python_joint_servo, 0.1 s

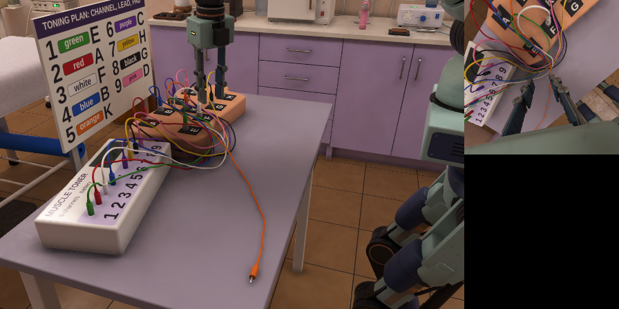R joints -26 39 -16 81 9 59 35, 594 146 199, 5 -3 -100, -43 -90 1, 40. Torso joints 386. Base. Camera 133 965 549, 38 -78 -49, -90 -44 -1
arm.servo_j([-0.455, 0.686, -0.279, 1.418, 0.158, 1.021, 0.610])
arm.gripper.move(0.040)
torso.move(0.386)
base.move(0.000, 0.000, 0.000)

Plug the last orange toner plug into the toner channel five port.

arm.servo_j([-0.477, 0.692, -0.257, 1.401, 0.230, 1.128, 0.731])
